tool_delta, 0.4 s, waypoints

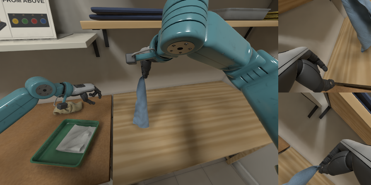R 22 169 330, -6 96 26, -21 -27 94, 0, tips 12 43 125, 16 52 126, 6 45 63. L -235 345 377, 16 96 22, -59 27 -76, 15, tips 15 -26 124, 15 -68 125, 6 -44 74. Base. Head -12 38. Camera 542, 0 62 79, 100 0 0

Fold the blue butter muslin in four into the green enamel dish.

R500512462500500500500t507532484i507466482m500500500 L500490462500500500501t500500500i500500500m500500500 B500500500 E499500
